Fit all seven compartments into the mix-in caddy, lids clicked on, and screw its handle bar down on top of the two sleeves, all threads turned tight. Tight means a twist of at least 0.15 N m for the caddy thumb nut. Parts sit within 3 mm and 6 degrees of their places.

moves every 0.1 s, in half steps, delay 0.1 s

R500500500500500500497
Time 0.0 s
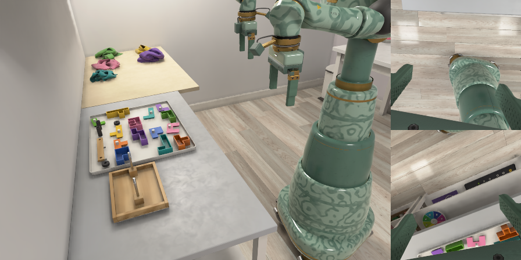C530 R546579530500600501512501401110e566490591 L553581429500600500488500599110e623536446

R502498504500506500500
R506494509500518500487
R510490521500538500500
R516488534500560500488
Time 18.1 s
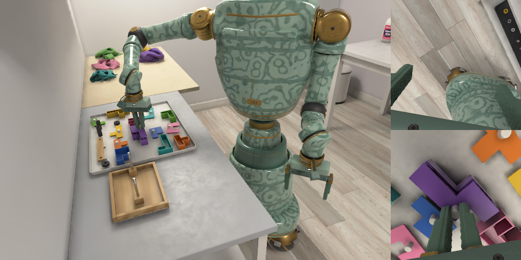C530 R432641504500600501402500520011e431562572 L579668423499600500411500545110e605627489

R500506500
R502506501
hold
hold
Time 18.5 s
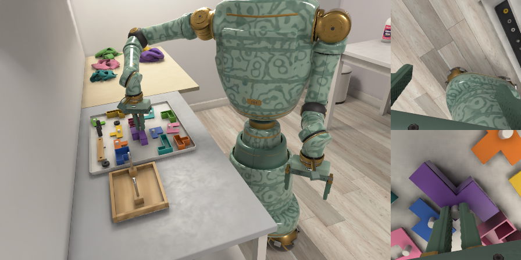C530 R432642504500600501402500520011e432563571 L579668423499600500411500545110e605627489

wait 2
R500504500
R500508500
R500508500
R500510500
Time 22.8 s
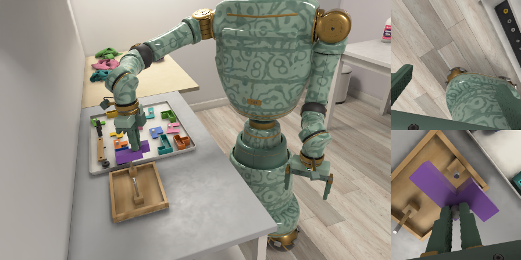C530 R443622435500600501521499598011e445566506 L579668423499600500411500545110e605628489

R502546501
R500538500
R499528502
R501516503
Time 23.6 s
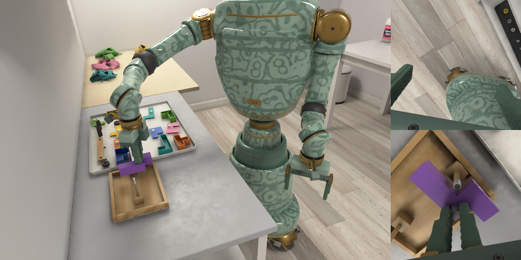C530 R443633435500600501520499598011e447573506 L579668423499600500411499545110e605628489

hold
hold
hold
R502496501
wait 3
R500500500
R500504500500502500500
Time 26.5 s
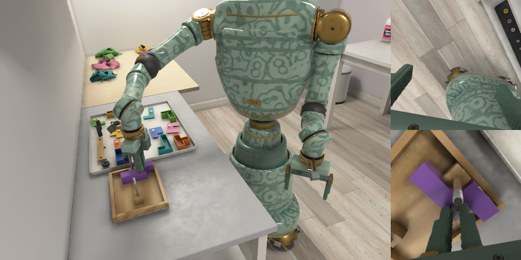C530 R443642434499600501521499598011e449576505 L579668423499600500411499545110e605628489

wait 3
R502502501500500500510
R502502501500500500509
R500500500
R500498500
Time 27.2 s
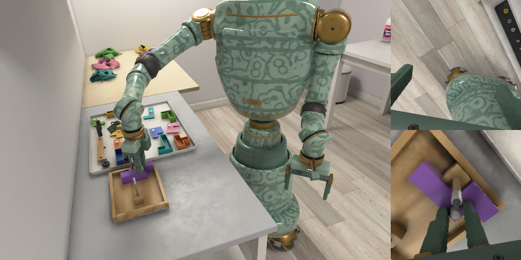C530 R443642435499600501521499598020e449577506 L579668423499600500411500545110e605628489

hold
hold
R500470500
R500438500
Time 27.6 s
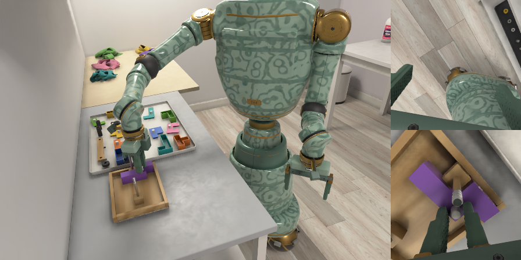C530 R443642435500600501521499598020e449577505 L579668423499600500411500545110e605628489

R499414502
R498410506500502500500
R489422517500510500500
R478446533500520500503
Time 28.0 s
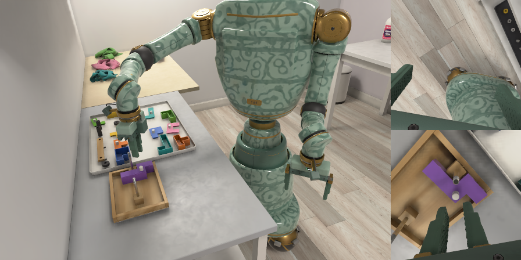C530 R443624435499600500523500597020e445569507 L579668423499600500411499545110e605628489

R460470560501534498500
R446484579501548498500
R437498592501556498500
R435506596500558500504
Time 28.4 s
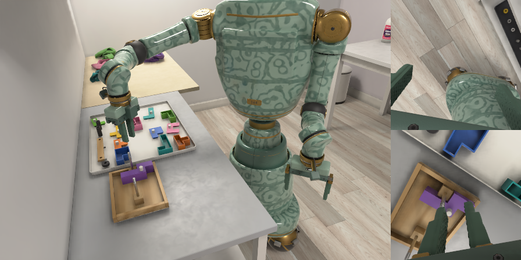C530 R434618448500600500549500587023e437566518 L579668423499600500411499545110e605628489

R433512597500560500500
R432516599500560500500
R432518599501560498500
R433518597501560498500
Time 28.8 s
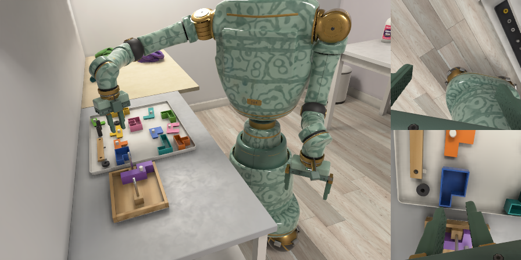C530 R419621469499600500581501558027e431567538 L579668423499600500411499545110e605628489

R433520597500560500500
R433522597502558501500
R435522599503558499500
R433522597500560500500
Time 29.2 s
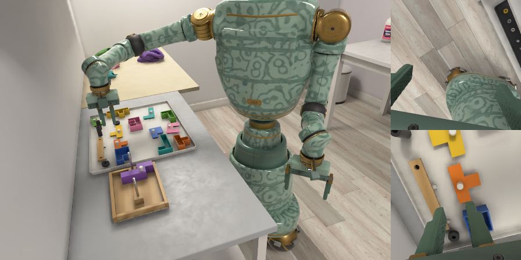C530 R405626490500600500598500518027e430567555 L579668423499600500411499545110e605628489

R433522597500560500500
R433522597500558500500
R435522596500558500500
R435522599500560500500
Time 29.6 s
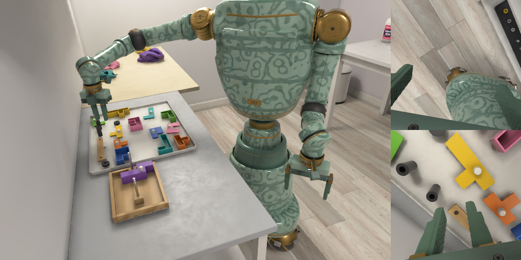C530 R391631510500600500597500474027e431564568 L579668423499600500411499545110e605628489

R436524597500560500500
R435524596500558500500
R439526589499554502500
R447526577501548503500
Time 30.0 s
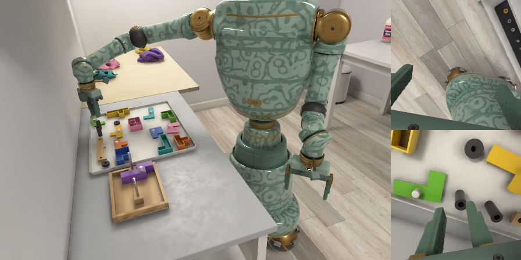C530 R377636531501600500577500436027e432562573 L579668423499600500411499545110e605628489

R462526558502534501500
R477522535500520500500
R490512515502510501500
R497502505
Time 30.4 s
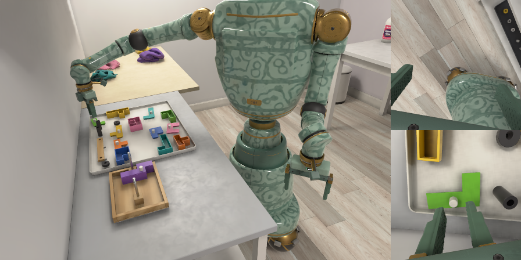C530 R369641541500600500560500420027e432565572 L579668423499600500411499545110e605628489

hold
hold
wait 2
R500504500
R500508500
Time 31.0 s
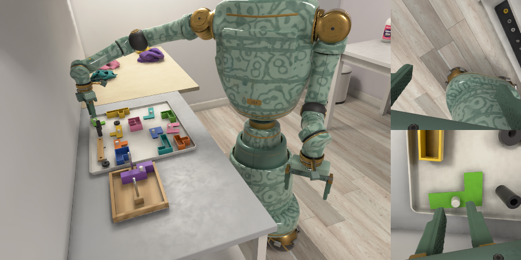C530 R369641542500600501559501420027e432565571 L579668423499600500411500545110e605628489

R502516501
R502522501
R502526501
R502526501
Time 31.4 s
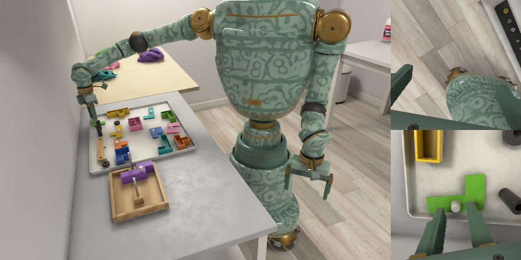C530 R369645542500600501559501420027e432567570 L579668423499600500411500545110e605628489

R500518500
R500510500
hold
hold
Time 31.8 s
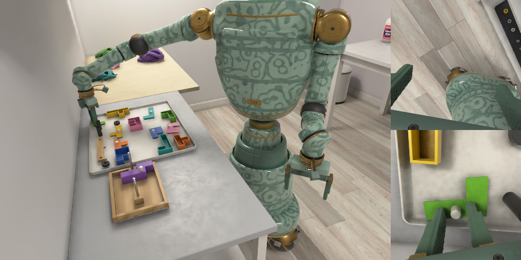C530 R369649542500600501560501420027e432570568 L579668423499600500411500545110e605628489

hold
R500500500498500499473
hold
hold
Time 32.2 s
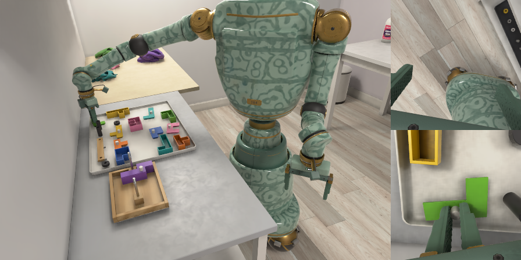C530 R369649542500600500559500420012e432570568 L579668423499600500411499545110e605628489

hold
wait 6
R501470498
R501440498
R501414503
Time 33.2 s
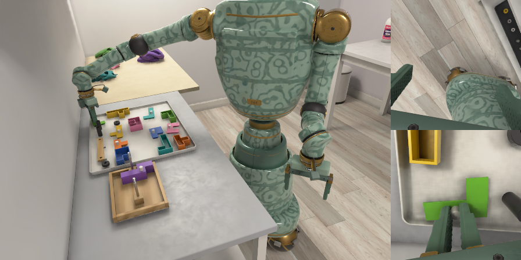C530 R369647541500600500560500420011e432569569 L579668423500600500411500545110e605628489

R505408503500496500500
R514420507500482500500
R531442511500466500500
R552466520500444500500
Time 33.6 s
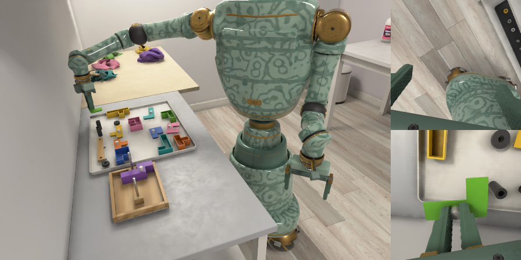C530 R370629542499600500564501423011e432558576 L579668423499600500411500545110e605628489

R571480527501422498500
R582492532501410498500e529422550
R586500533501406498500
R586508533501404498500
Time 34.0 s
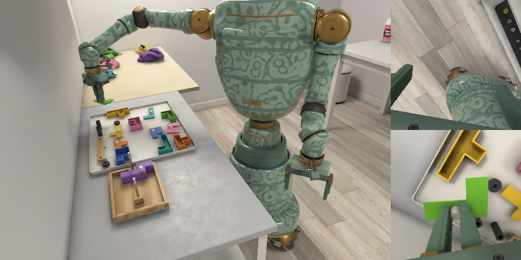C530 R384624547499600501594501465011e437542587 L579668423499600500411500545110e605628489

R588510534501402498500
R588512534501404498500
R587514536501404498500
R585514534501404498500
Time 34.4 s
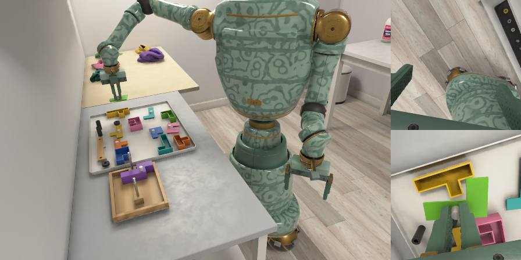C530 R402626554499600501594501534011e444529595 L579668423499600500411499545110e605628489

R585514532501404498500e531468523
R586516533501404498500
R585516534501404498500
R585516534501406498500
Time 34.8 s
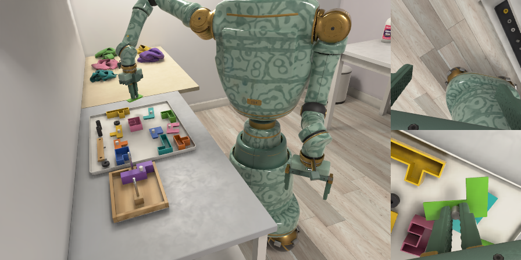C530 R420630561499600501549500587011e451522599 L579668423499600500411500545110e605627489

R585514532500406500500
R578512530500412500500
R571512527501422498500
R552510520501444498500
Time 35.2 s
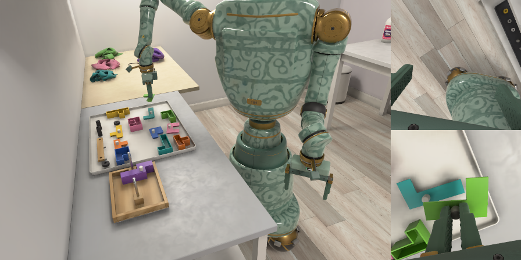C530 R437633568498600501482499598011e455515599 L579668423499600500411500545110e605627489

R533506512500464500500
R516502505500484500500
hold
R500500500
